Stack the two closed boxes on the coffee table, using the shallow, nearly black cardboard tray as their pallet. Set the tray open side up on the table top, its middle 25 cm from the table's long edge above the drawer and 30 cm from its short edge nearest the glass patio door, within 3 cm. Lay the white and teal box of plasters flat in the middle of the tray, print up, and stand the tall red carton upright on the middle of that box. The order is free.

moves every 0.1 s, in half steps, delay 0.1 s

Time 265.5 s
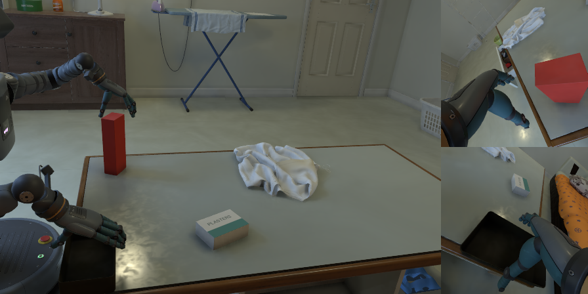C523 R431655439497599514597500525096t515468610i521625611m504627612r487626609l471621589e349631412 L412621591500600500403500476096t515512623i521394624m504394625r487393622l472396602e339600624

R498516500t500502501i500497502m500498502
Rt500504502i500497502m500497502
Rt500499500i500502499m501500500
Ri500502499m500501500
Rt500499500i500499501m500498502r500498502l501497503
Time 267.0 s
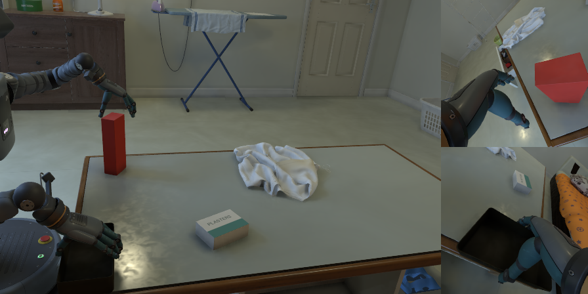C523 R432658439497599514597499524096t515478618i521613620m504612622r487611619l473609599e349631413 L411621591500600500403500476096t515512623i521394624m504394625r487393622l472396602e339600624

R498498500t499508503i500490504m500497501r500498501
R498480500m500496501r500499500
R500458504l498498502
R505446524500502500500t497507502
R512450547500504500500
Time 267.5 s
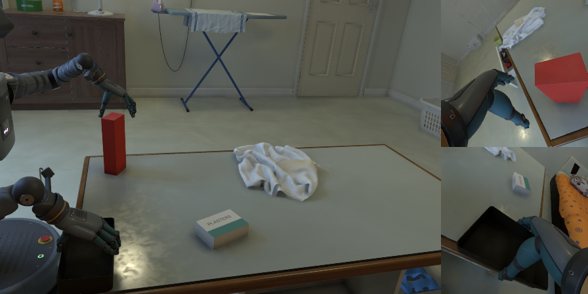C523 R432652440497599513597500524096t516481619i521614621m504611623r487611619l472604602e352628411 L411621591500600500403500476096t515512623i521394624m504394625r487393622l472396602e339600624

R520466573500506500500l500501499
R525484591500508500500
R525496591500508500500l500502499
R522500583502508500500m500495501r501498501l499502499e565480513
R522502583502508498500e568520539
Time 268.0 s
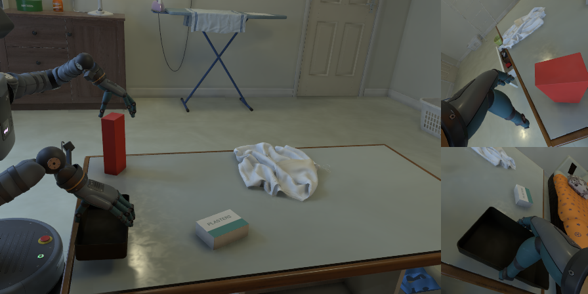C523 R438646461497599513598501518096t515481619i521614621m504611623r487612618l472607600e368619410 L411621592500600500403500476096t515512623i521394624m504394625r487393622l472396602e339600624

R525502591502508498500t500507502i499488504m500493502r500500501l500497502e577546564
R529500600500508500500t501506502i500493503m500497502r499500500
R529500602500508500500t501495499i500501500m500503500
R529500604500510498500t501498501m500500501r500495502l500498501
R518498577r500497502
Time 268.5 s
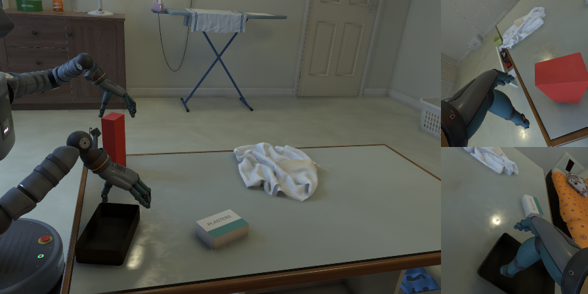C523 R446647488498599513600501510096t515486621i521602625m504607625r487610619l472605602e390630432 L411621592500600500403500476096t515512623i521394624m504394625r487393622l472396602e339600624

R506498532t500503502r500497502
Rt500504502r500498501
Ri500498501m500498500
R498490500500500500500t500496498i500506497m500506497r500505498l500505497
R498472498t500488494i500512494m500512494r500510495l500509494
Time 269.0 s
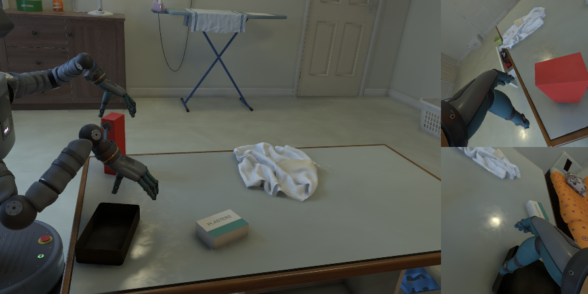C523 R448646495499599513600500508096t515488623i521605624m504605625r487607621l472605602e392630436 L411621592500600500403500476096t515512623i521394624m504394625r487393622l472396602e339600624

R495466486t502484491i500512492m500517490r500516490l501511492
R486480461500504500500t500484489i500518487m500512491r500516488l499512490
R477492441500506500500t498490492m500510492
R472498426502508500500t499495496i500509493
R472498424502508500500t500498498m500504498l499504495
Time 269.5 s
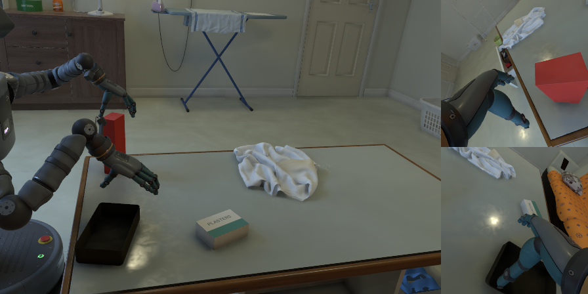C523 R444641485499599513600500504096t515469611i521624612m504624613r487626608l471618591e387627427 L411621592500600500403500476096t515512623i521394624m504394625r487393622l472396602e339600624

R473498431500508500500
R477500441500508500500
R480504453500506500500
R486512467
R491524482
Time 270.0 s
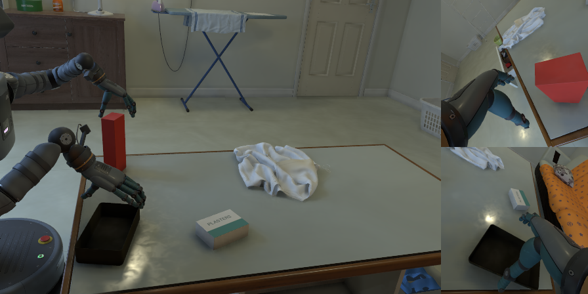C523 R438642469500599514600500498096t515467610i521626611m504627612r487627608l471620590e374623414 L411621592500600500403500476096t515512623i521394624m504394625r487393622l472396602e339600624

R496524492
R498514498
hold
hold
hold
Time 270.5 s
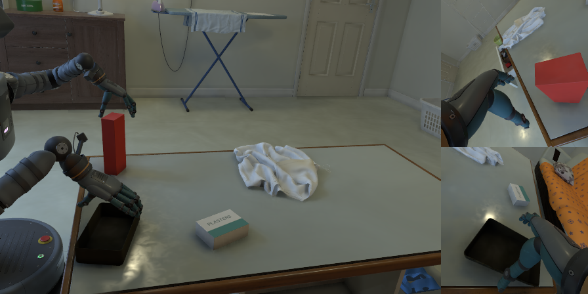C523 R437646467500599514600500498096t515467610i521626611m504627612r487627608l471620590e372623414 L411621592500600500403500476096t515512623i521394624m504394625r487393622l472396602e339600624

R498520494t500501500m500499500r500499502l500501499
R499540488t500504503i500498502m500498501
R499542490t500501500i500499500m500499500
R498536496t500503502i500498501m500499500r500499500
R498530498t500506504i500496502m500498501
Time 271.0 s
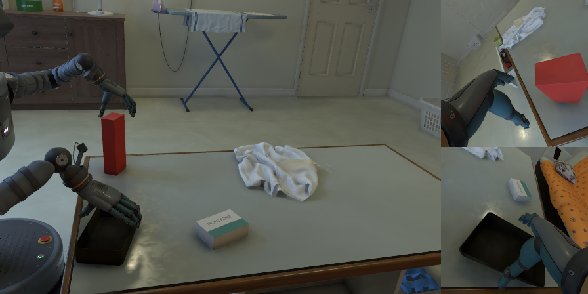C523 R437654466500599514600500498096t515469611i521624611m504625612r487626610l471620589e367626413 L411621591500600500403500476096t515512623i521394624m504394625r487393622l472396602e339600624

R498524498t500508505m500497501
R498514500t500506504i500497502m500498501
Rt500494497i500503499m500502500
Rt500492496
Rt500492496
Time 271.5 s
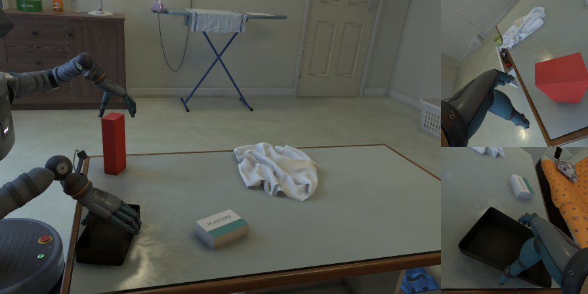C523 R437658466500599514600500498096t515471613i521623613m504625613r487625609l471620589e366627413 L411621592500600500403500476096t515512623i521394624m504394625r487393622l472396602e339600624

Rt500501500i500497502m500497502r500498502l501497503
Rt500508505i500491506m500491506r500492506l501492508
Rt500512507i500488508m500488508r500488509l501488510
Ri500489508m500488508r500488508l500488509
Rt500504503m500489507r500488507l500491506
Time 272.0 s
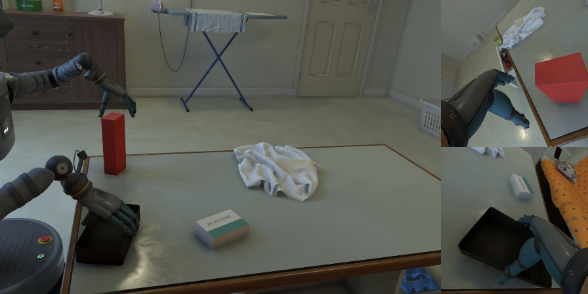C523 R437658466501599514600500498096t515477617i521616619m504614621r487614618l472609599e366627413 L411621592500600500403500476096t515512623i521394624m504394625r487393622l472396602e339600624

R498502500500498500500t500497498i500498500m500502499r500497502l500499501
Rt499500499i500496500m500503497r500499500l500502499
R496506500500500502500t499507502i500496500m500502497r500502499l500503498
Ri500498500
Rt499510504i500494503m500495502r500499500l500496503
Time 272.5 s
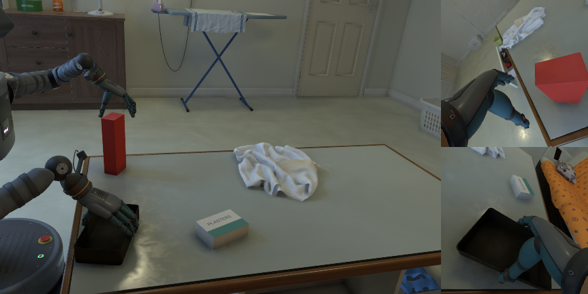C523 R437658466501599514600500498096t515479618i521613620m504613620r487613619l472609599e365627413 L411621592500600500403500476096t515512623i521394624m504394625r487393622l472396602e339600624

Rr500497501
Ri500491504m500495502
Rm500497502
R498498498
R498480500i500492503m500497501
R500458504
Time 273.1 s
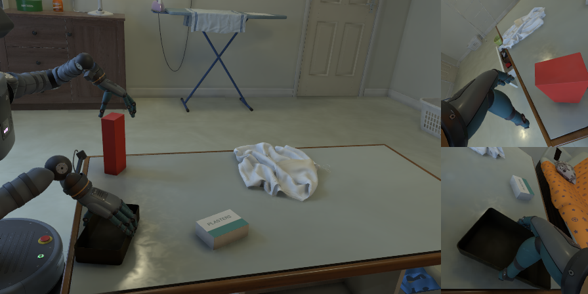C523 R437657465500599514600500498096t516481619i521612620m504611623r487611619l472607600e366626413 L411621592500600500403500476096t515512623i521394624m504394625r487393622l472396602e339600624

R507446520
R514448543500502500500
R521466567
R528486587500502500500
R531496598
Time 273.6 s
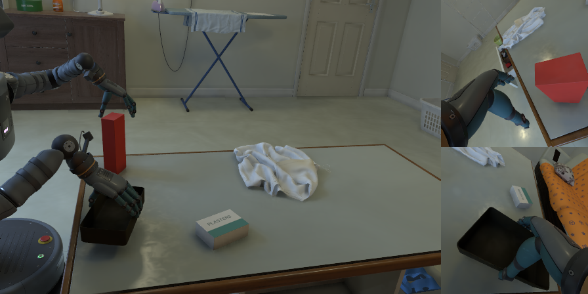C523 R441646477500599514600500497096t516481619i521612620m504611623r487611619l472606601e383629424 L411621592500600500403500476096t515512623i521394624m504394625r487393622l472396602e339600624

R531496602500502498500t497506501r501498501
R531498602500504498500
R531500600502504500500
R529500600502502500500r501497501l500499500
R529500600502504498500
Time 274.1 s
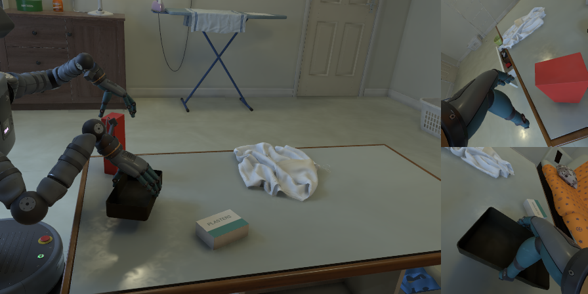C523 R450646505500599514600501494096t515481619i521613620m504611623r488611620l472606601e399632451 L411621592500600500403500476096t515512623i521394624m504394625r487393622l472396602e339600624

R531500600t498506502l500501499
R531500598500502498500l500503498
R529502598500502500500e524464583
R529502596502504500500r500497501l500499501e522454577
R530500588m500496501l500499501
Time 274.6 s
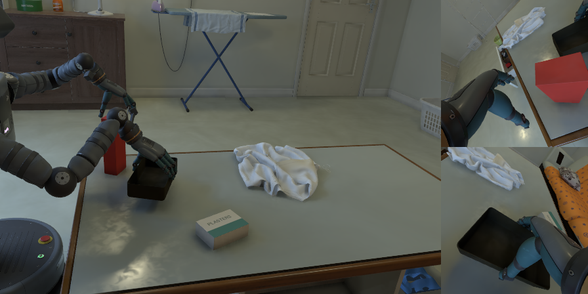C523 R459647534501599513600501491096t515481619i521613620m504611622r488611620l472608599e406624476 L411621592500600500403500476096t515512623i521394624m504394625r487393622l472396602e339600624

R526500577502502498500
R519506563l499498501
R516512549e496472546
R511524529e499480522
R503530510t498505501i500491503l500501500e502494506
